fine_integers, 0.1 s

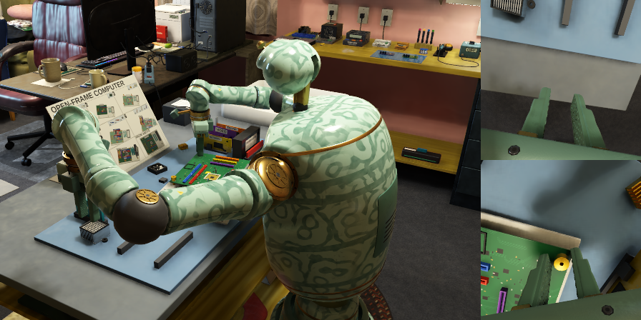R 559 -228 868, 1 1 -100, 62 -78 0, 25. L 437 417 1001, -1 0 -100, -100 6 1, 26. Base. Camera -293 1085 1595, 42 -80 -44, -88 -47 2
55902,-22830,86787,-29596,-10365,-196,2513,43691,41655,100113,21498,-22813,-9,2617,0,0,0

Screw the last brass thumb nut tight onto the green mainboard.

55916,-22848,86837,-26271,-17093,-183,2513,43699,41662,100120,21499,-22816,-9,2617,7,0,-1
